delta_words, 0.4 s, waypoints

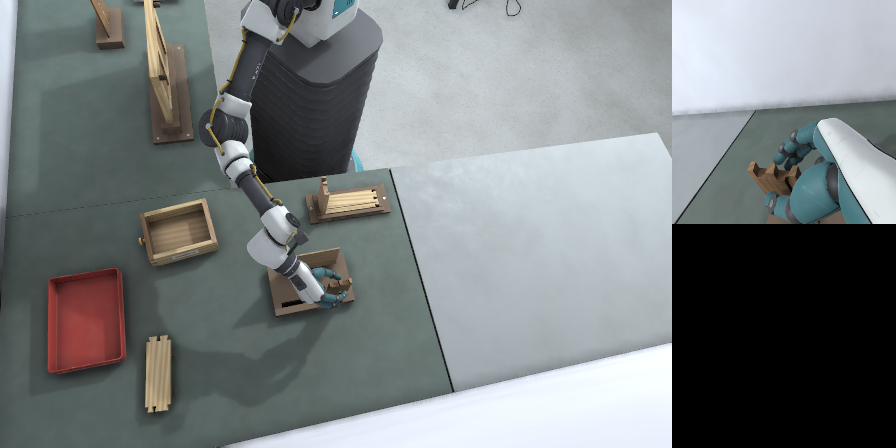R 140 1155 325, 80 58 18, 22 0 -97, 30, tips 15 24 125, 24 69 126, 6 69 125, -10 41 66, -22 39 59. Base. Camera 2078, 10 91 39, 99 -11 0

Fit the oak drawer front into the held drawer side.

R right 2 down 2 tipaway 0 close 10t500506500i500494500m500495500r500500500l500500500 B500500500
